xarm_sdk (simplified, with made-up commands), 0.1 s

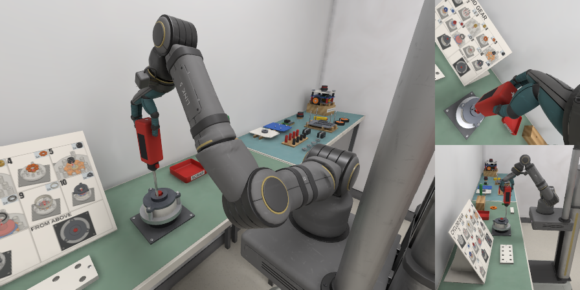R 381 294 297, 0 0 -100, 98 20 0, 36, tips 14 14 105, 18 62 105, 4 63 105. Base. Camera -71 489 453, 67 -63 -39, -68 -73 -1
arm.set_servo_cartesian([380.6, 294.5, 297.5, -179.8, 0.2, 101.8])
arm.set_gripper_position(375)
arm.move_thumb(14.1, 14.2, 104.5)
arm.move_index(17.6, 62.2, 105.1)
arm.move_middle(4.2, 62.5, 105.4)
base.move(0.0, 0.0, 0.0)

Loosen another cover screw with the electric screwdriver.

arm.set_servo_cartesian([380.4, 313.2, 298.0, -179.8, 0.3, 113.8])
arm.set_gripper_position(222)
arm.move_thumb(17.0, 50.5, 91.4)
arm.move_index(17.4, 38.8, 98.1)
arm.move_middle(3.5, 49.4, 101.1)
base.move(0.1, 0.1, 0.0)
